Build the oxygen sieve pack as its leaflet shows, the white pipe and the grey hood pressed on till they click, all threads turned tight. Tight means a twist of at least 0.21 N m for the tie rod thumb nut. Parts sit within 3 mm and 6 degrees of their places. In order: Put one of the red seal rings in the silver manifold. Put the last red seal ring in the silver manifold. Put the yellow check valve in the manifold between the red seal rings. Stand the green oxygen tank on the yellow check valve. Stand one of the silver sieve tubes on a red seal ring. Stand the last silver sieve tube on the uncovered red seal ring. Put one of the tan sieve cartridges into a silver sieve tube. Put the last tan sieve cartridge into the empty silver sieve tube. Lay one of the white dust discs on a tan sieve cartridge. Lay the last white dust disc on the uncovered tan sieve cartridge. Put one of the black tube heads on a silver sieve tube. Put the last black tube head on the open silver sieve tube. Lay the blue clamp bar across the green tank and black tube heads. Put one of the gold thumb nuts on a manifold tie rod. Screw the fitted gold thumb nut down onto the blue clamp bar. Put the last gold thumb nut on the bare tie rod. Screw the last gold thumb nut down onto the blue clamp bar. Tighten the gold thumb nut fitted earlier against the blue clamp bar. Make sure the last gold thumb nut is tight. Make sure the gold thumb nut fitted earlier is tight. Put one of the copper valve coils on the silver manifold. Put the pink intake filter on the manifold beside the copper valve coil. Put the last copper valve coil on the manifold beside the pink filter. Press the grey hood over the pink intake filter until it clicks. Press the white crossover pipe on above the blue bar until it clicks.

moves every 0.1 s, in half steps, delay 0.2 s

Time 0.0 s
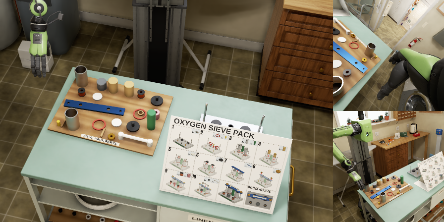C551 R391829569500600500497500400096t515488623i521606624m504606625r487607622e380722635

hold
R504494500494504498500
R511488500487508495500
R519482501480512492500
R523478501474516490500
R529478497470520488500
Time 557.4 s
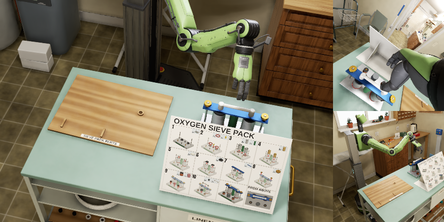C551 R579810524499600495487495401062t515508624i524585626m506585625r490541566e534807585

done
